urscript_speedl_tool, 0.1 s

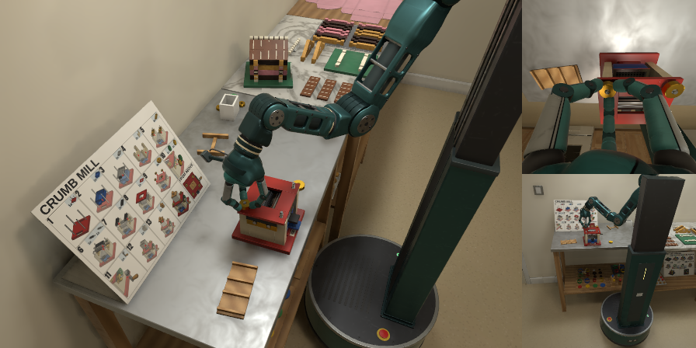R -42 707 644, 0 100 0, 77 1 64, 19, tips 0 -19 152, 14 8 151, -17 10 152. Base. Camera 1700, 0 69 72, 100 0 0

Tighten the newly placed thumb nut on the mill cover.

speedl(in_tool([0.000, 0.000, 0.000, -0.01, -0.01, 0.04]), a=5)
rq_move(247)
set_thumb([0.000, 0.000, 0.000])
set_index([0.000, 0.000, 0.000])
set_middle([0.000, 0.000, 0.000])
set_base([0.000, 0.000, 0.00])
